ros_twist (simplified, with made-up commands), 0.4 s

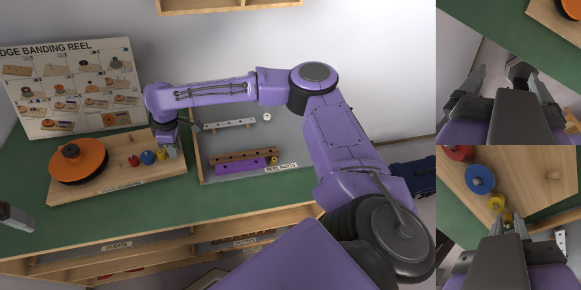R 522 -126 851, 0 0 -100, 83 -56 0, 27. L 428 276 949, 0 0 -100, 0 -100 0, 94. Base. Head -31 52. Camera 115 -39 1384, 52 -32 -79, -52 -85 0

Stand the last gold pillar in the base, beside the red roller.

right_twist: {linear: {x: -0.004, y: -0.001, z: 0.047}, angular: {x: 0.00, y: 0.00, z: -0.02}}
right_gripper: {position: 0.027}
left_twist: {linear: {x: 0.000, y: 0.000, z: 0.000}, angular: {x: 0.00, y: 0.00, z: 0.00}}
left_gripper: {position: 0.094}
cmd_vel: {linear: {x: 0.000, y: 0.000}, angular: {z: 0.000}}
head: {pan: 0.00, tilt: 0.00}
